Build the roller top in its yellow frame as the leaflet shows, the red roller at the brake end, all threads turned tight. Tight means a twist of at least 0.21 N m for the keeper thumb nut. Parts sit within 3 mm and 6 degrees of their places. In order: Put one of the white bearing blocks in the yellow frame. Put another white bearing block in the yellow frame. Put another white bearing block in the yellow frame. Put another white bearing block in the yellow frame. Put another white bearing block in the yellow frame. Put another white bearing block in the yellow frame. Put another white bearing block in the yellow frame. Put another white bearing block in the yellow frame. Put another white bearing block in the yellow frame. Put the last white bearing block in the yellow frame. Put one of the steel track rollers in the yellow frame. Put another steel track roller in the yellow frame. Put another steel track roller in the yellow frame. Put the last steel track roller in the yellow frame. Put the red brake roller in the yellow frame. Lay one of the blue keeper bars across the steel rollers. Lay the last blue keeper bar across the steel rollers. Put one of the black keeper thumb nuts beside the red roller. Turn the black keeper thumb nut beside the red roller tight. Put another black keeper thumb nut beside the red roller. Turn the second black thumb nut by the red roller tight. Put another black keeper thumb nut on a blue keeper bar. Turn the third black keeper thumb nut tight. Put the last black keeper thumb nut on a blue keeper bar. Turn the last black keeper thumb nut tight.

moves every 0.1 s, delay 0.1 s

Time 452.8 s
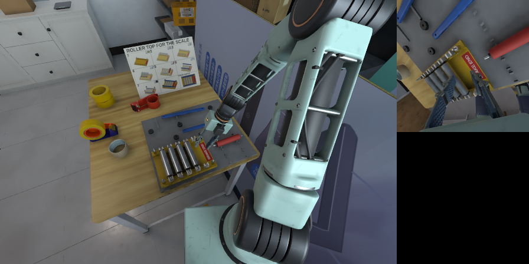C553 R511661356465594495593534486046e547519317

R540500519495541486500
R539500519495540486500
R538500518495538487500
R534500517496535488500
R527502513497528489500
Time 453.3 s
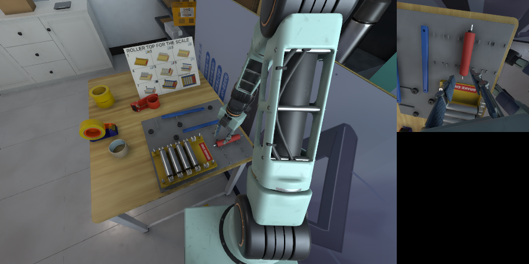C553 R532661366488599502562509422046e531518318

R520504510497521491500
R511507505498512495500
R505509502
hold
R500502500
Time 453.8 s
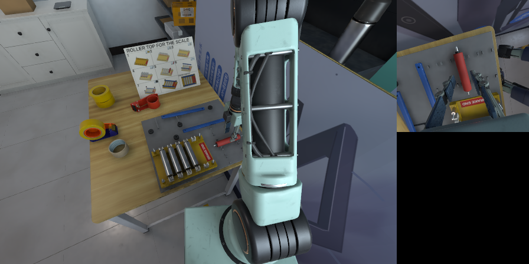C553 R540664369499600500539501408046e525522322

hold
hold
R500506500500500499500
R500513500
R500518500500501499500
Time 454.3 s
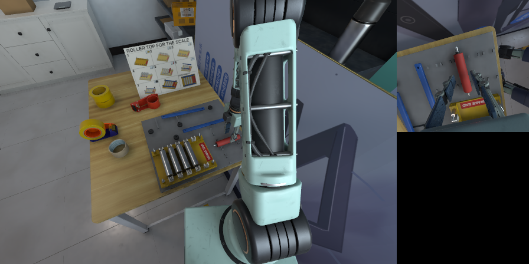C553 R540666369500600500539500408046e524523323

R500519500
R499514500
R500510500500500500475
R500505500
hold
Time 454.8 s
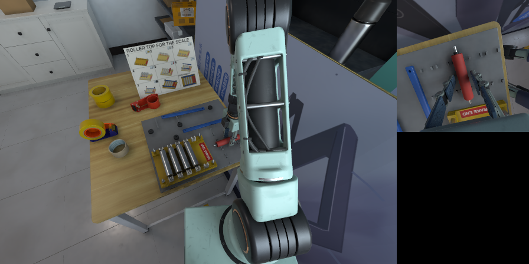C553 R540674369500600500539500408042e524528328

hold
hold
hold
R500498500
R500490500
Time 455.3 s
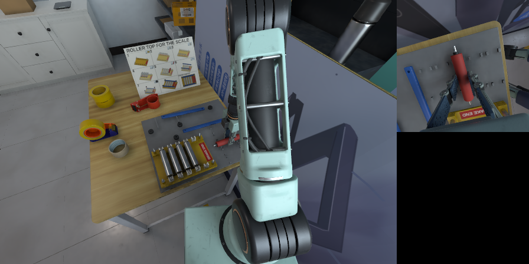C553 R540674369500600500539500408029e525528327

R500479500
R499465500500499500500
R496456499500495501500
R487464494502484505500
R478479489504473508500
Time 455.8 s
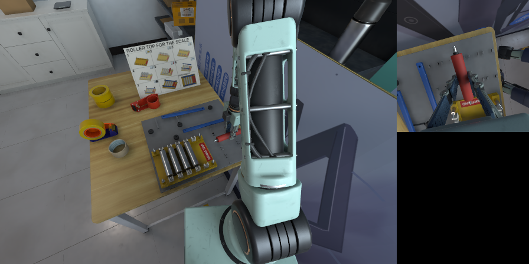C553 R538657369499600501545502411029e526517315

R472491486506464511500
R468497484507459513500
R466499483507457514500
R465500483507457514500
R465500483507457514500
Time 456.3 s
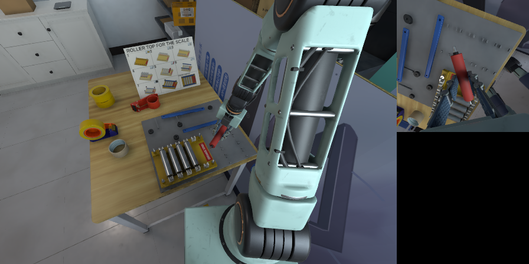C553 R522654360475597504590525464029e542513310

R465500482507457514500
R469503484506461513500
R474508487505467511500
R483515492503479507500
R491520496502490504500
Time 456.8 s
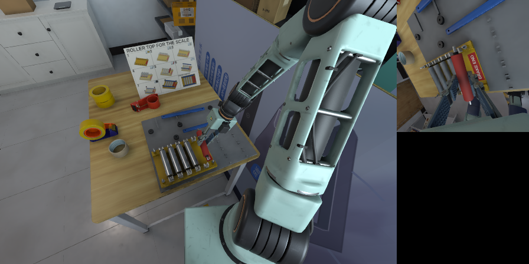C553 R506657352456589490583545532029e554521317

R497519498
R500513499
R500506500
R500502500
R500500500
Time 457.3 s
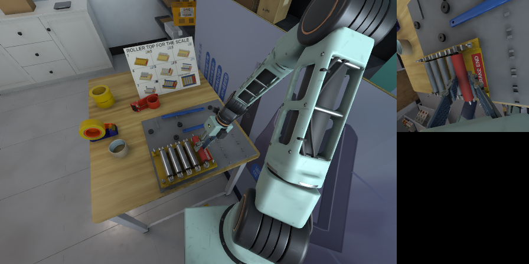C553 R504664351454588488580547537029e556526322

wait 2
R500500500
R500502501499499500500
R500503502499499501500
R500504501
R501504499
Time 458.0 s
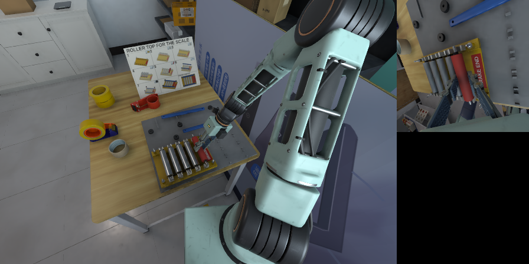C553 R504665352454588487580547537029e557527324

R501504498
R501504498499500499500
R500504499
R500504501498500499500
R500504501496500498500
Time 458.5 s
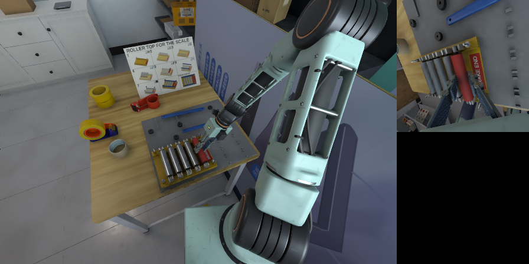C553 R505668351454588486580547536029e557529325

R499504501496500498500
R500504501497500499500
R500502501
hold
hold
